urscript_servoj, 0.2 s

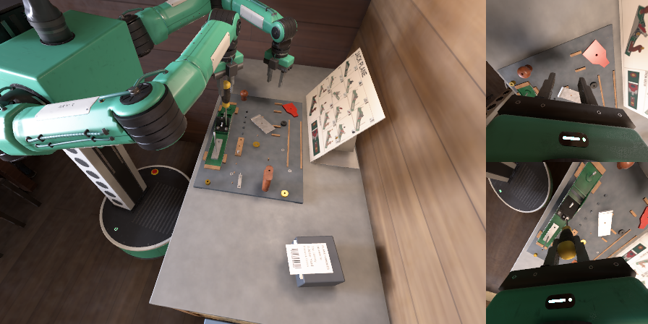R joints 107 -6 -88 87 -73 91 -53, 452 184 229, 0 0 -100, 55 83 0, 28. L joints 109 64 -109 97 98 -87 -79, 585 424 144, 1 0 -100, 94 -35 1, 47. Torso joints 609. Base. Camera 694 -435 716, -15 57 -81, 95 31 4
servoj([1.8719, -0.1022, -1.5375, 1.5153, -1.2749, 1.5845, -0.9306]) # right
rq_move(189) # right
servoj([1.9084, 1.1141, -1.8950, 1.7017, 1.7038, -1.5252, -1.3707]) # left
rq_move(147) # left
set_torso([0.609])
set_base([0.000, 0.000, 0.0000])

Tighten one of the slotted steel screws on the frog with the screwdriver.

servoj([1.8356, -0.1063, -1.5034, 1.5120, -1.3118, 1.6206, -1.3661]) # right
rq_move(255) # right
set_base([0.000, 0.000, -0.0003])
